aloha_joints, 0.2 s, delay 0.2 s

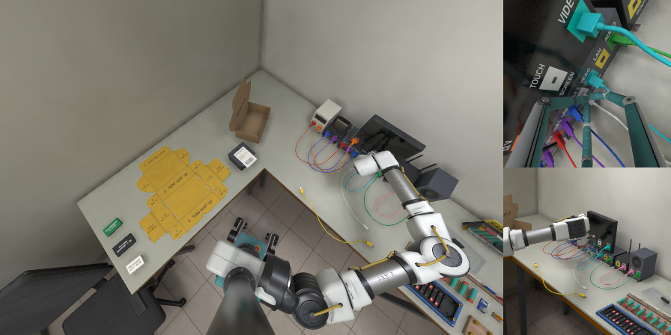R joints 117 51 -120 84 -116 53 67, 788 -382 43, 61 -24 -75, -70 27 -66, 5, tips 0 -4 196, 11 5 199, -9 5 198. Torso joints 234. Base. Camera 160 16 931, 34 16 -93, 42 -91 -1
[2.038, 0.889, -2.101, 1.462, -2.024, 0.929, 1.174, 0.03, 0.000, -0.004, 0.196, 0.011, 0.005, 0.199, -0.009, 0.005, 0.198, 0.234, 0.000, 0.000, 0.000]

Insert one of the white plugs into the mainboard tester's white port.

[2.032, 0.879, -2.096, 1.436, -2.024, 0.917, 1.163, 0.00, 0.000, -0.003, 0.196, -0.002, -0.001, 0.194, 0.003, -0.002, 0.194, 0.234, 0.000, 0.000, 0.000]
